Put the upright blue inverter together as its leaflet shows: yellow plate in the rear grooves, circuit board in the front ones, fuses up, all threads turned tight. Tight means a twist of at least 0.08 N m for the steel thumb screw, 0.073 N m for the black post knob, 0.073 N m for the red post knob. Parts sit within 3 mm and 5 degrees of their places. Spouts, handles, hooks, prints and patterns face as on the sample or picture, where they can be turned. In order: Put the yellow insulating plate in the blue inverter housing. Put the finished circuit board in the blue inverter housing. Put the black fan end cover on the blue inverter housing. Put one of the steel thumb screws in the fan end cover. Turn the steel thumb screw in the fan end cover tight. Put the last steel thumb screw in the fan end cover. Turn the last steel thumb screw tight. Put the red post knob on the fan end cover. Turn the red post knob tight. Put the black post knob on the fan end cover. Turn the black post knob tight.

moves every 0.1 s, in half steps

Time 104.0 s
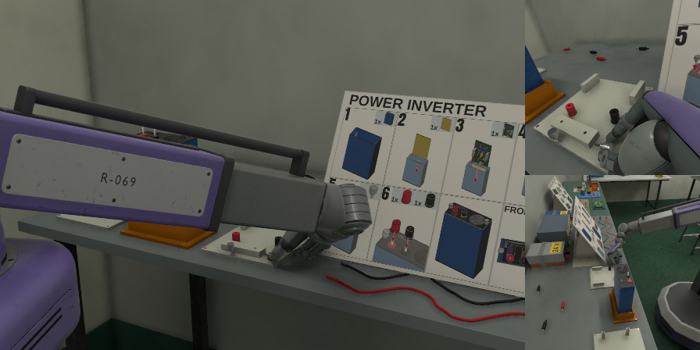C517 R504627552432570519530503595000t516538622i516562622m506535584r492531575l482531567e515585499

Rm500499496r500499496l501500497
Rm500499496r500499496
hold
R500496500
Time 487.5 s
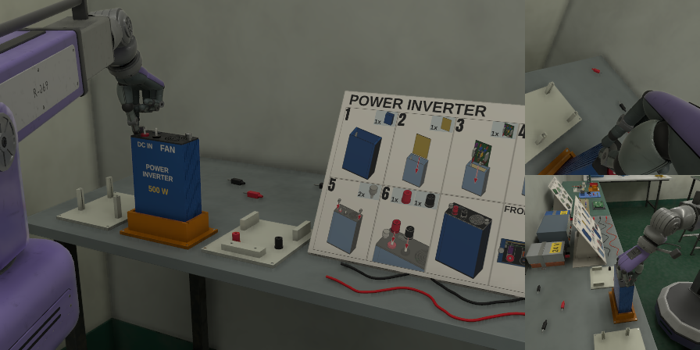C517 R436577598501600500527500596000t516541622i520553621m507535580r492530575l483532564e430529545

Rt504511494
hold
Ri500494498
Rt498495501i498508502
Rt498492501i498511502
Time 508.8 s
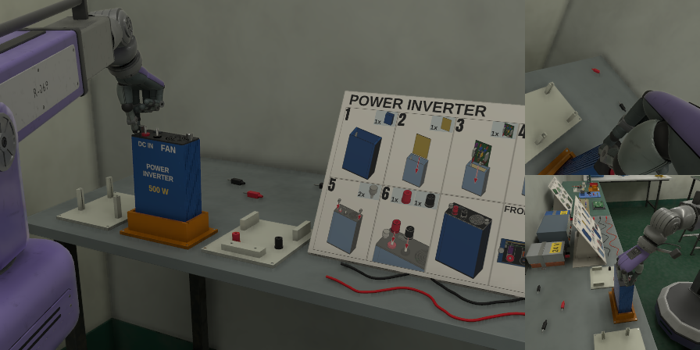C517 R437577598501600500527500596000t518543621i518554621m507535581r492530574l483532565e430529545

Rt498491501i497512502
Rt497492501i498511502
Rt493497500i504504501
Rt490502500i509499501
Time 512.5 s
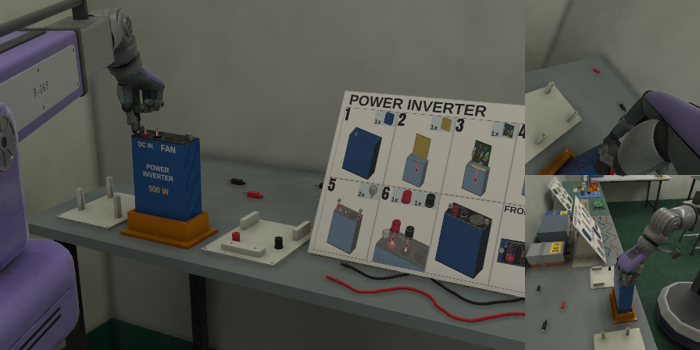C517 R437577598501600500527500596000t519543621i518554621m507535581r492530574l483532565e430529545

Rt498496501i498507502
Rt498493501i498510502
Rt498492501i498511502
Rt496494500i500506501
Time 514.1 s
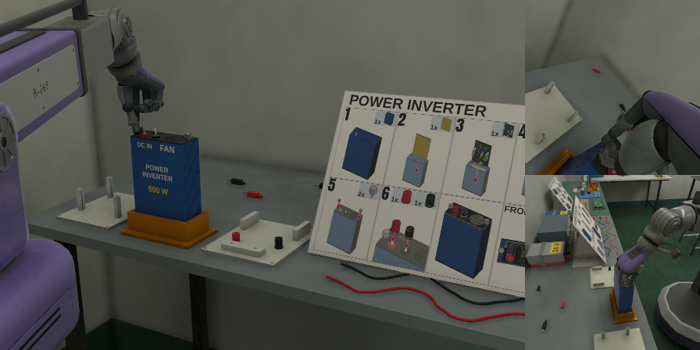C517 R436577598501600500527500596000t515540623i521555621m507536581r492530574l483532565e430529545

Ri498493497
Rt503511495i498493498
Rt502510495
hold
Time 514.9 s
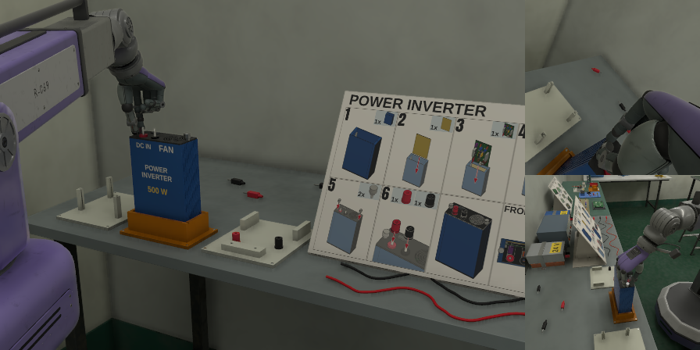C517 R437577598501600500527500596000t517535622i516565623m507535581r492530574l483532565e431529545

Rt490501500i508499501
Rt488504500i510496500
Rt491506500i508494499
Rt495508499i502493499
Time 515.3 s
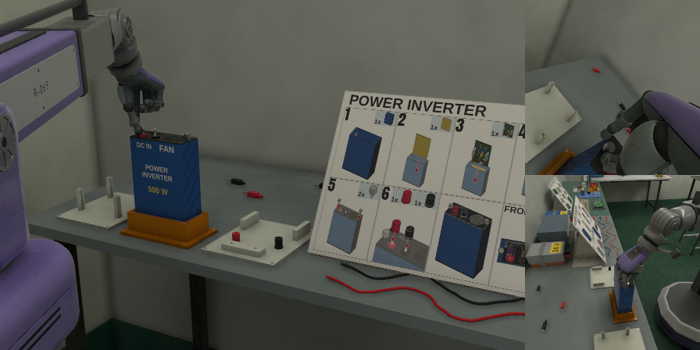C517 R437577598501600500527500596000t509537623i526562623m507535581r492530574l483532565e430529545

Rt501512497i497490497
Rt505515495i495488496
Rt507512497i496493498
Rt506511497
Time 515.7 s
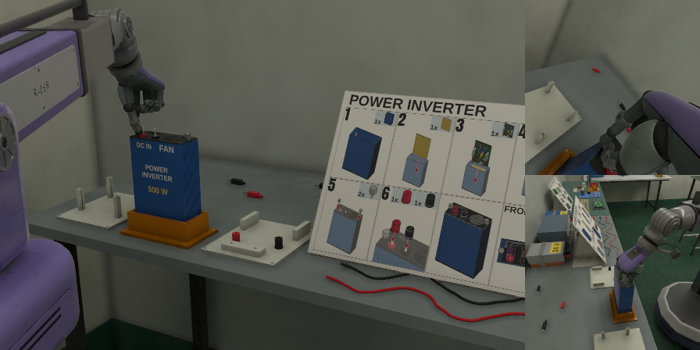C517 R437577598501600500527500596000t511539623i523555621m506536581r492530574l483532565e430529545

Rt506511496i497495498
Rt505512495i497494498
Rt506512495
Rt504512495i497493498
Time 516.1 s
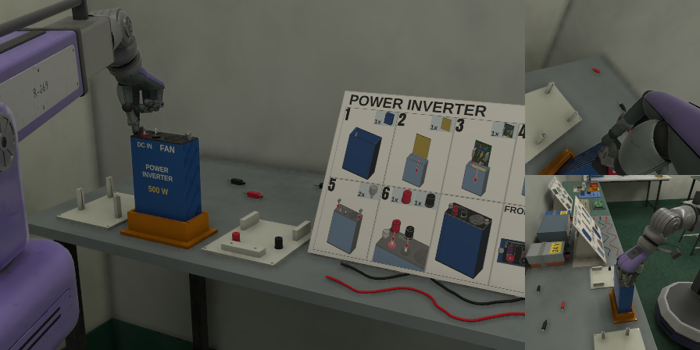C517 R436577598501600500527500596000t516541623i520555621m507535581r492530574l483532565e430529545

Rt504512494
hold
hold
Rt498496501i498508502
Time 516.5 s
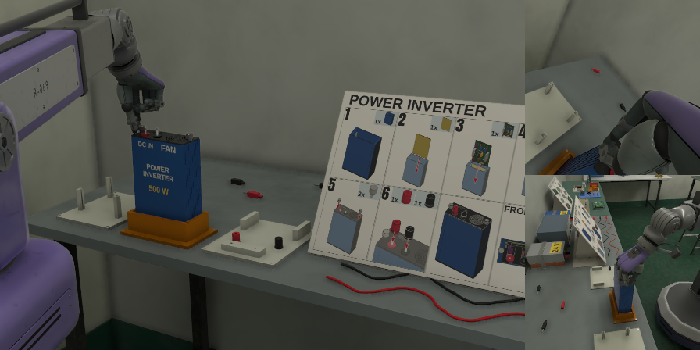C517 R437577598501600500527500596000t519543621i518554621m507535581r492530574l483532565e430529545

Rt498493501i498511502
Rt498492501i498511502
Rt495494500i501506501
Rt491499500i506501501
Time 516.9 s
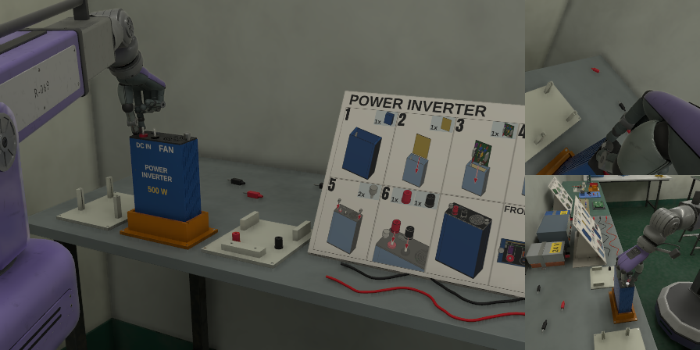C517 R437577598501600500527500596000t516535622i516565623m507535581r492530574l483532565e431529545

Rt489503500i510497500
Rt489506500i509495499
Rt493507499i504494499
Rt499510498i499491498
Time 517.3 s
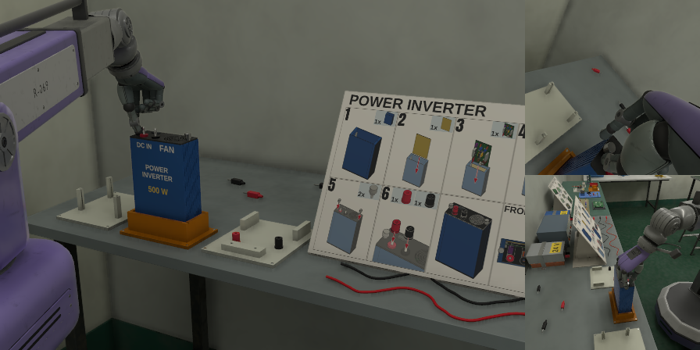C517 R436577598501600500527500596000t509537624i527561622m506535582r492530574l483532565e430529545

Rt504515496i495488497
Rt505516495i495488496
Rt506511497i497495498
hold
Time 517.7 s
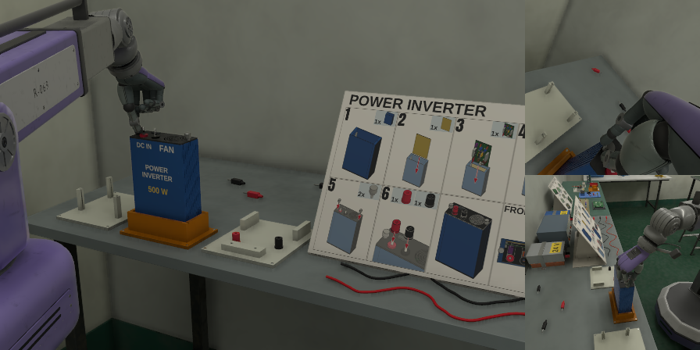C517 R437577598501600500527500596000t511539624i523555621m506536581r492530574l483532565e430529545

Rt507512495i498495498
Ri497494498
Rt507513494i497493498
Ri497492497
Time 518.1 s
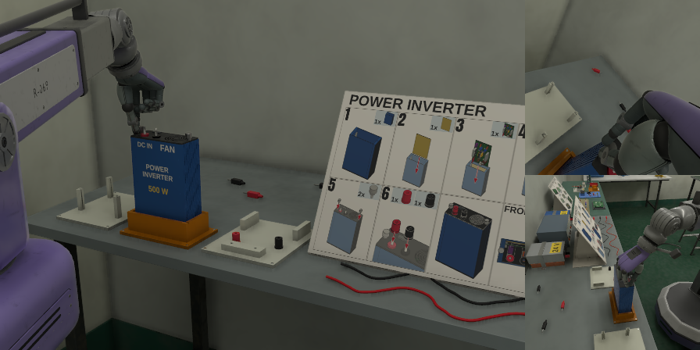C517 R436577598501600500527500596000t517541622i520556621m507535581r492530574l483532565e430529545

hold
Rt502510495
Ri500494498
Rt498494501i498509502
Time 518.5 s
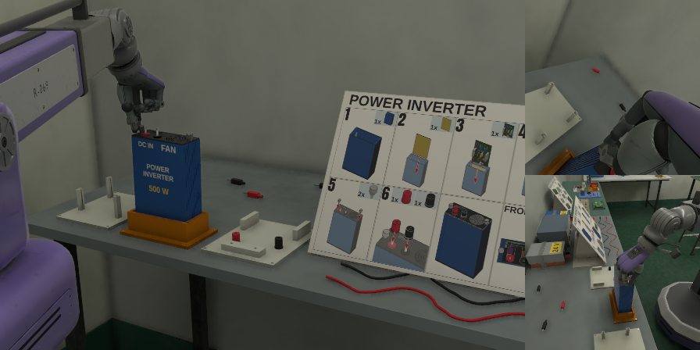C517 R437577598501600500527500596000t519543621i517555621m507535581r492530574l483532565e430529545

Rt498491501i498512502
Rt496491501
Rt493496500i504504501
Rt489501500i509498500
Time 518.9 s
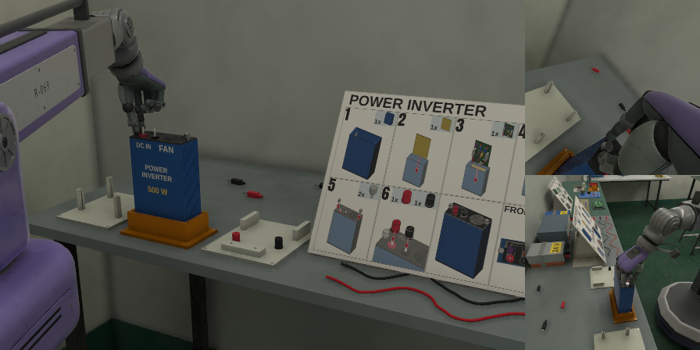C517 R437577598501600500527500596001t513535622i518566623m507535581r492530574l483532565e431529545

Rt488505500i510495500
Rt492507500i507494499
Rt496509499i501493499
Rt502513497i496489497
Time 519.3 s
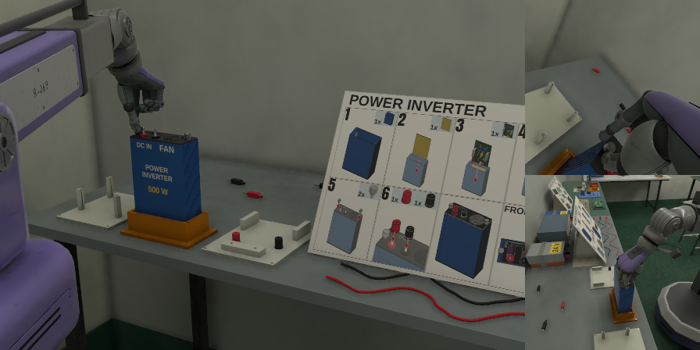C517 R437577598501600500527500596000t510538624i526558622m506536582r492530574l483532565e430529545

Rt506516495i495488496
Rt507512497i497494498
Rt506511496i497495498
Rt506512496
Rt506512495i497494498
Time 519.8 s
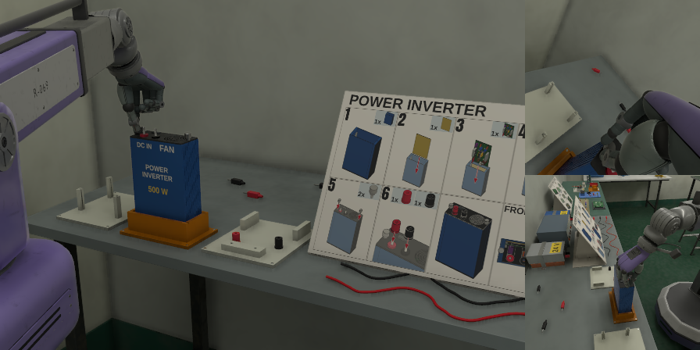C517 R437577598501600500527500596000t513539623i522556621m507536581r492530574l483532565e430529545

Rt506512495i497493498
Rt505512494
Rt503512494i497493497
Rt502510495
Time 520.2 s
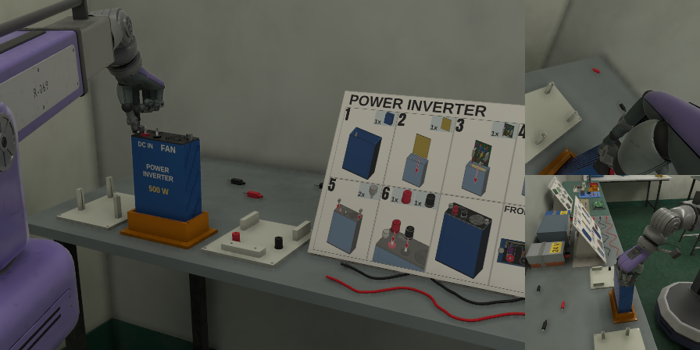C517 R437577598501600500527500596000t518543621i518554621m507535581r492530574l483532565e430529545

hold
Rt498495501i499508502
Rt498492501i499511502
Rt497492501i498511502
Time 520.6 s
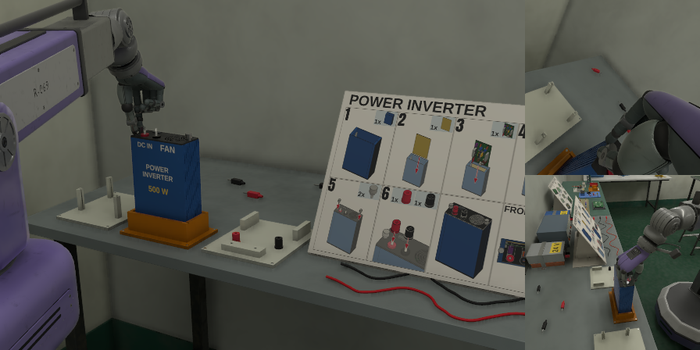C517 R437577598501600500527500596000t518537622i516563622m507535581r492530574l483532565e430529545

Rt495495500i502505501
Rt491500500i507500501
Rt488504500i510496500
Rt490505500i509495499
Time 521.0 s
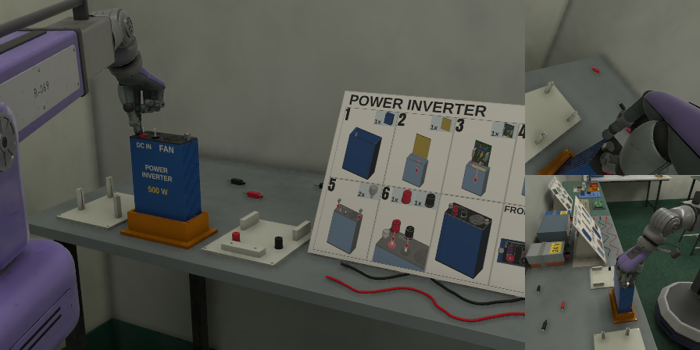C517 R437577598501600500527500596000t510536623i524563623m507535581r492530574l483532565e430529545

Rt494507499i503494499
Rt500511498i498491498
Rt505515496i495488497
Rt507512497i496492498
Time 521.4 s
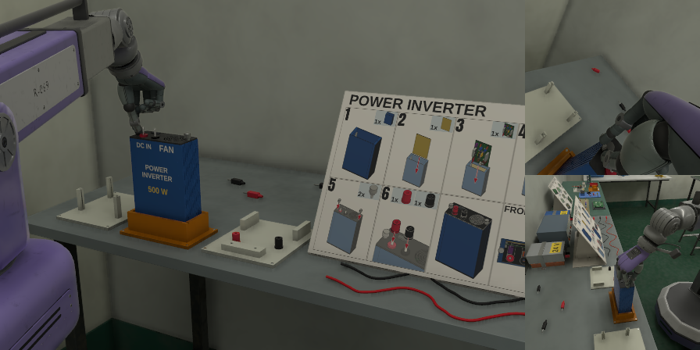C517 R437577598501600500527500596000t511539624i524555621m506536581r492530574l483532565e430529545

hold
Rt506512496i498495498
Rt506512495i497494498
Rt506513495
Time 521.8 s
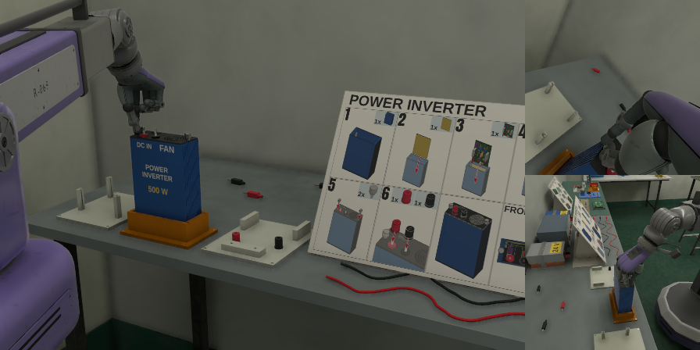C517 R437577598501600500527500596000t514540623i521556621m507536581r492530574l483532565e430529545

Rt506513494i497492497
Rt504512494i497493497
Rt503512494i498493497
hold
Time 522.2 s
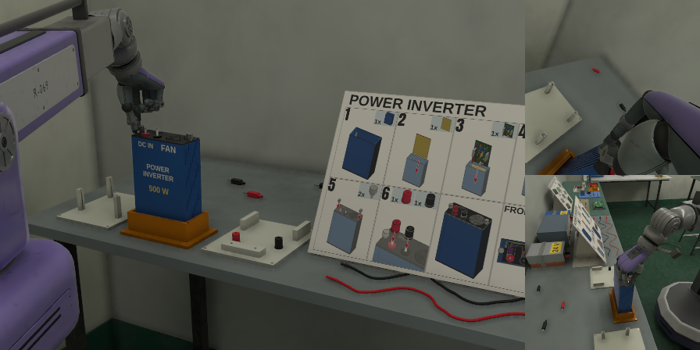C517 R437577598501600500527500596000t518543621i518554620m507535581r492530574l483532565e430529545

Rt498496501i498507502
Rt498493501i498510502
Rt498491501i498511502
Rt496494500i500506501
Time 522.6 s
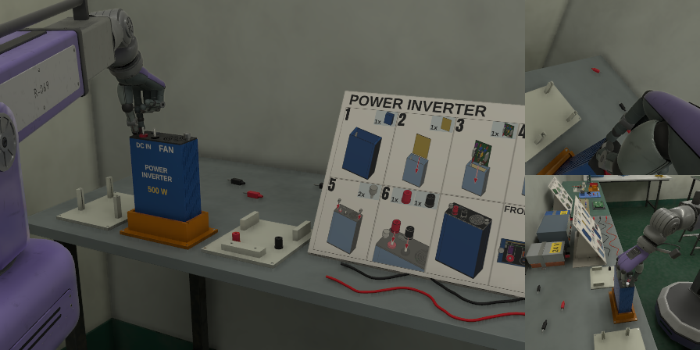C517 R437577598501600500527500596000t517535622i516565623m507535581r492530574l483532565e430529545

Rt492498500i505501501
Rt489503500i509498500
Rt489506500i510495499
Rt492507499i506494499
